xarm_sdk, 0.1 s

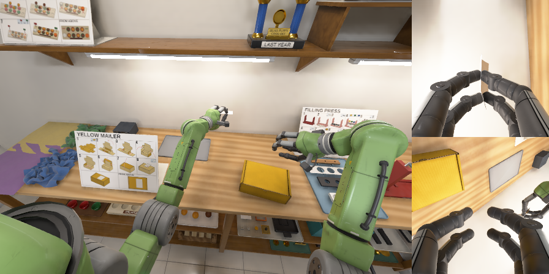R 574 -143 338, 48 52 -71, 2 80 60, 20, tips 19 -18 147, 18 18 146, -18 18 147, -18 -18 147. L 768 108 326, 93 -29 -21, -23 -4 -97, 0, tips 18 6 146, 18 -5 146, -18 -1 143, -18 11 147. Base. Camera 114 19 749, 72 19 -66, 26 -97 0
right.set_servo_cartesian([573.8, -143.2, 338.1, 139.5, 22.0, 160.8])
right.set_gripper_position(134)
right.move_thumb(18.6, -18.0, 146.6)
right.move_index(18.4, 17.9, 146.3)
right.move_middle(-18.4, 17.6, 146.6)
right.move_ring(-18.4, -17.8, 146.8)
left.set_servo_cartesian([767.9, 108.5, 326.4, -102.4, -5.8, -106.0])
left.set_gripper_position(0)
left.move_thumb(18.1, 5.7, 146.1)
left.move_index(18.4, -5.3, 146.4)
left.move_middle(-18.4, -1.2, 143.4)
left.move_ring(-18.4, 10.6, 146.8)
base.move(0.0, 0.0, 0.0)

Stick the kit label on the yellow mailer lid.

right.set_servo_cartesian([574.5, -142.3, 337.9, 139.6, 22.0, 160.8])
right.set_gripper_position(135)
right.move_thumb(18.6, -18.2, 146.8)
right.move_index(18.4, 18.1, 146.4)
right.move_middle(-18.4, 17.8, 146.6)
right.move_ring(-18.4, -17.9, 146.8)
left.set_servo_cartesian([768.5, 109.3, 325.8, -102.4, -5.9, -106.0])
left.move_thumb(17.7, -6.3, 140.1)
left.move_index(18.4, 12.8, 137.3)
left.move_middle(-17.4, 10.7, 136.5)
left.move_ring(-17.4, -0.6, 142.6)
base.move(3.2, -32.4, 0.0)
